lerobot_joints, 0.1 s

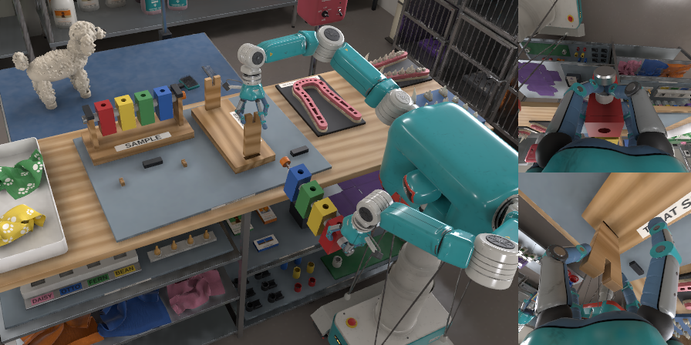R joints 102 94 -95 83 -57 87 4, 455 -486 187, 6 26 -96, -100 -5 -7, 54, tips 0 -33 122, 76 0 121, 0 34 123, -81 0 120. L joints 111 49 -92 106 -65 60 123, 425 52 134, 3 -29 -96, 65 73 -20, 36, tips 0 9 121, 10 0 123, 0 -40 123, -39 0 122. Torso joints 389. Base. Camera 1096 744 1256, -35 -64 -69, -90 44 6
{"right_j1.pos": 102.2, "right_j2.pos": 93.9, "right_j3.pos": -94.9, "right_j4.pos": 82.6, "right_j5.pos": -56.7, "right_j6.pos": 87.3, "right_j7.pos": 4.1, "right_grip.pos": 43, "right_thumb_x.pos": 0.0, "right_thumb_y.pos": -33.3, "right_thumb_z.pos": 122.4, "right_index_x.pos": 76.0, "right_index_y.pos": 0.0, "right_index_z.pos": 121.3, "right_middle_x.pos": 0.0, "right_middle_y.pos": 34.2, "right_middle_z.pos": 122.7, "right_ring_x.pos": -81.4, "right_ring_y.pos": 0.0, "right_ring_z.pos": 119.8, "left_j1.pos": 110.9, "left_j2.pos": 49.2, "left_j3.pos": -92.1, "left_j4.pos": 106.4, "left_j5.pos": -65.3, "left_j6.pos": 59.5, "left_j7.pos": 123.1, "left_grip.pos": 28, "left_thumb_x.pos": 0.0, "left_thumb_y.pos": 9.3, "left_thumb_z.pos": 121.3, "left_index_x.pos": 10.1, "left_index_y.pos": 0.0, "left_index_z.pos": 122.6, "left_middle_x.pos": 0.0, "left_middle_y.pos": -40.0, "left_middle_z.pos": 122.5, "left_ring_x.pos": -39.5, "left_ring_y.pos": 0.0, "left_ring_z.pos": 122.3, "t1.pos": 389.3, "forward.pos": 0.0, "left.pos": 0.0, "turn_left.pos": 0.0}

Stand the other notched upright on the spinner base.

{"right_j1.pos": 101.7, "right_j2.pos": 93.9, "right_j3.pos": -94.7, "right_j4.pos": 81.4, "right_j5.pos": -55.1, "right_j6.pos": 87.6, "right_j7.pos": 2.9, "right_grip.pos": 31, "right_thumb_x.pos": 0.0, "right_thumb_y.pos": -14.8, "right_thumb_z.pos": 116.0, "right_index_x.pos": 76.2, "right_index_y.pos": 0.0, "right_index_z.pos": 121.1, "right_middle_x.pos": 0.0, "right_middle_y.pos": 6.6, "right_middle_z.pos": 113.2, "right_ring_x.pos": -85.6, "right_ring_y.pos": 0.0, "right_ring_z.pos": 116.8, "left_j1.pos": 110.4, "left_j2.pos": 50.2, "left_j3.pos": -91.7, "left_j4.pos": 107.1, "left_j5.pos": -65.2, "left_j6.pos": 58.4, "left_j7.pos": 122.8, "left_grip.pos": 17, "left_thumb_x.pos": 2.0, "left_thumb_y.pos": -12.5, "left_thumb_z.pos": 106.3, "left_index_x.pos": -26.9, "left_index_y.pos": 8.0, "left_index_z.pos": 89.0, "left_middle_x.pos": 8.0, "left_middle_y.pos": 3.0, "left_middle_z.pos": 99.5, "left_ring_x.pos": 3.5, "left_ring_y.pos": 3.0, "left_ring_z.pos": 98.4, "t1.pos": 389.5, "forward.pos": 0.0, "left.pos": 0.0, "turn_left.pos": 0.0}
